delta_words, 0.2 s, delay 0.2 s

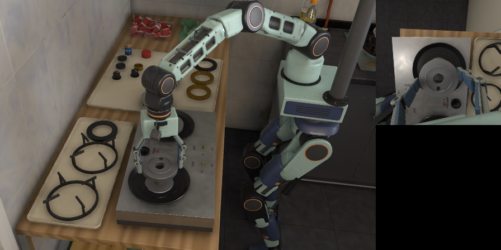R -40 837 851, 2 100 -8, -98 1 -21, 107. Base. Camera 1785, 3 62 78, 100 -5 0

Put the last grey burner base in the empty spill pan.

R left 3 down 10 near 9 tipnear 1 ccw 1 close 9 B500500500
